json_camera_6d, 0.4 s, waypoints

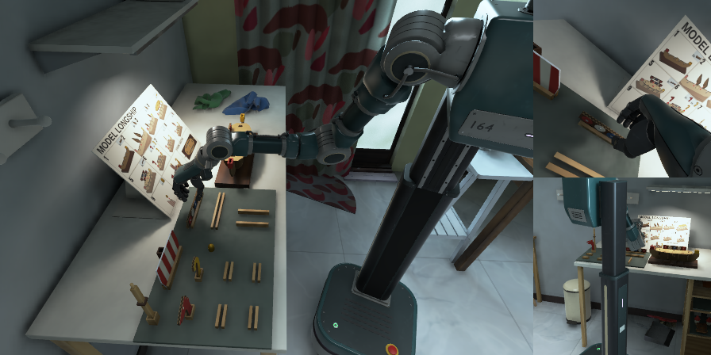R -234 61 862, -1 75 66, -100 -3 1, 24, tips 15 27 124, 21 66 125, 4 66 125, -12 67 121, -28 69 109. Base. Camera 695, 1 -75 -67
{"arm": {"position": [-0.234, 0.061, 0.862], "rotation": [-0.027, 0.658, -0.752, -1.000, -0.027, 0.012], "gripper": 0.024, "thumb": [0.015, 0.027, 0.124], "index": [0.021, 0.066, 0.125], "middle": [0.004, 0.066, 0.125], "ring": [-0.012, 0.067, 0.121], "little": [-0.028, 0.069, 0.109]}, "base": [0.000, 0.000, 0.000]}

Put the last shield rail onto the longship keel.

{"arm": {"position": [-0.229, 0.080, 0.882], "rotation": [-0.045, 0.663, -0.747, -0.999, -0.044, 0.021], "gripper": 0.024, "thumb": [0.015, 0.027, 0.124], "index": [0.021, 0.066, 0.125], "middle": [0.004, 0.066, 0.125], "ring": [-0.012, 0.067, 0.121], "little": [-0.028, 0.069, 0.109]}, "base": [0.000, 0.000, 0.000]}
